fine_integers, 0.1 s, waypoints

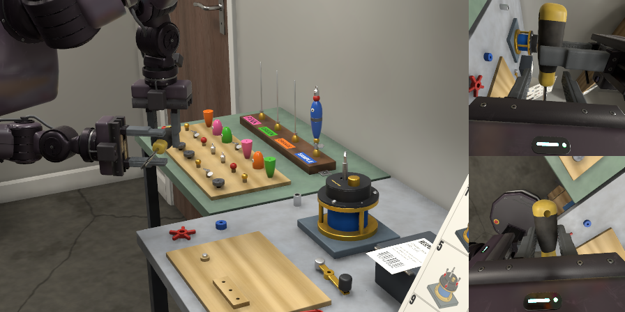R 364 -109 159, 0 0 -100, 50 -86 0, 33. L 328 -131 159, 51 -86 0, 0 0 100, 50. Base. Camera -629 -1207 693, 69 63 -36, 67 -75 -4
36416,-10928,15891,-30314,-8215,43,3286,32770,-13140,15931,15324,4219,4209,4972,0,0,0

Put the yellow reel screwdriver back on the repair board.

36422,-10817,15934,-30303,-8397,59,129,31086,-10105,15969,15305,4189,4249,4972,16,-56,9
